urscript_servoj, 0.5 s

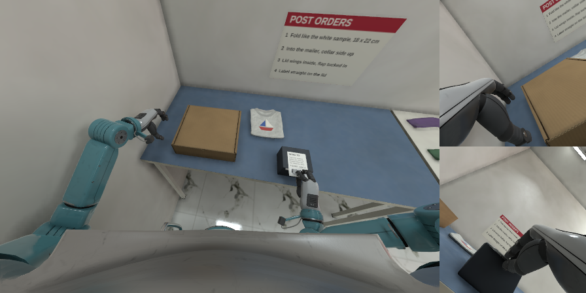R joints 38 53 -119 105 -69 -108 134, 349 -309 80, 85 -16 -50, 49 -9 87, 3, tips 15 35 125, 21 53 126, 4 53 127. L joints 12 27 -8 116 25 -62 20, 513 239 164, 28 -21 -94, -96 4 -29, 71, tips 15 -4 125, 21 -89 125, 5 -90 126. Torso joints 376. Base. Camera 116 1 620, 56 1 -83, 1 -100 0
servoj([0.6611, 0.9232, -2.0690, 1.8298, -1.2067, -1.8820, 2.3308]) # right
rq_move(247) # right
set_thumb([0.015, 0.035, 0.125]) # right
set_index([0.021, 0.053, 0.126]) # right
set_middle([0.004, 0.053, 0.127]) # right
servoj([0.2128, 0.4740, -0.1418, 2.0185, 0.4358, -1.0800, 0.3546]) # left
rq_move(68) # left
set_thumb([0.015, -0.004, 0.125]) # left
set_index([0.021, -0.089, 0.125]) # left
set_middle([0.005, -0.090, 0.126]) # left
set_torso([0.376])
set_base([0.000, 0.000, 0.0000])

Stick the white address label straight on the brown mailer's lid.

servoj([0.6613, 0.9223, -2.0685, 1.8263, -1.2036, -1.8786, 2.3331]) # right
rq_move(255) # right
set_thumb([0.016, 0.044, 0.123]) # right
set_index([0.021, 0.044, 0.123]) # right
set_middle([0.004, 0.049, 0.124]) # right
servoj([0.2137, 0.4736, -0.1423, 2.0178, 0.4355, -1.0805, 0.3546]) # left
rq_move(67) # left
set_thumb([0.015, -0.003, 0.125]) # left
set_middle([0.005, -0.089, 0.125]) # left
set_base([0.000, 0.000, 0.0001])
